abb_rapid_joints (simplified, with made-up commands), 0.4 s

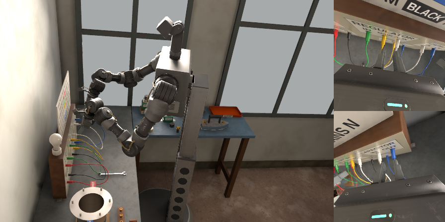R joints 45 14 -43 86 -73 -46 110, 594 -40 249, 37 40 -84, 26 -91 -32, 22. L joints 16 2 -19 112 -6 -103 40, 540 156 261, 43 0 -90, 23 -97 11, 22. Torso joints 941. Base. Camera 25 1517 1317, 2 -85 -52, -99 -9 12
T_ROB_R: MoveAbsJ [45.0,13.8,-42.7,86.2,-72.9,-46.4,109.8], v10, fine, tool0;
T_ROB_R: g_MoveTo 21.6;
T_ROB_L: MoveAbsJ [16.3,1.7,-18.6,111.8,-6.4,-102.6,39.6], v10, fine, tool0;
T_ROB_L: g_MoveTo 21.6;
Set_torso [941.2];
Set_base [0.0,0.0,0.0];

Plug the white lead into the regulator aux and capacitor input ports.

T_ROB_R: MoveAbsJ [49.0,27.0,-62.7,105.4,-74.9,-49.8,129.4], v300, fine, tool0;
T_ROB_L: MoveAbsJ [5.8,8.6,-21.4,129.8,-10.2,-109.6,45.5], v300, fine, tool0;
Set_torso [939.7];
Set_base [0.2,0.0,0.0];
